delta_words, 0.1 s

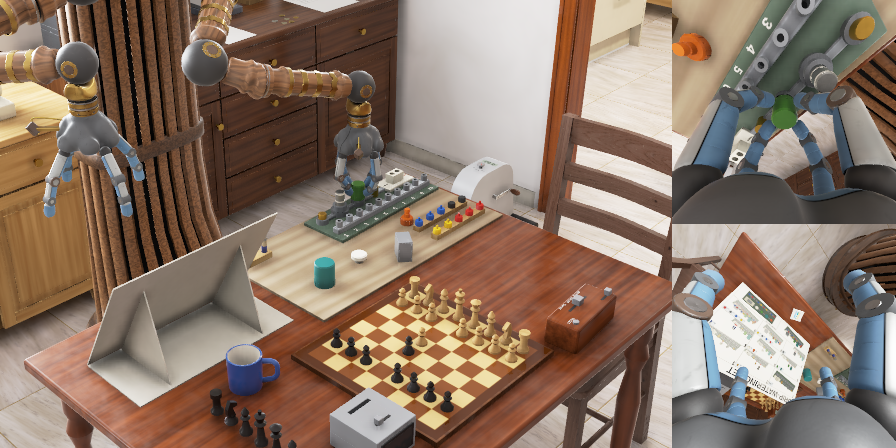R -509 953 1826, 0 100 0, 70 0 72, 195, tips 0 -110 179, 109 0 179, 0 109 179, -109 0 179. L 52 1216 2352, 0 100 -1, -72 -1 -69, 46, tips 0 32 178, 33 0 179, 0 -33 179, -32 0 178. Base. Camera 2042, 0 49 87, 100 1 0

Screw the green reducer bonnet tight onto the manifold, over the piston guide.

R right 0 tipaway 0t500500500i500500500m500500500r500500500 L left 1 away 1 tipaway 1 ccw 28 close 1t500499500i500500500m500500500r500500500 B500500500
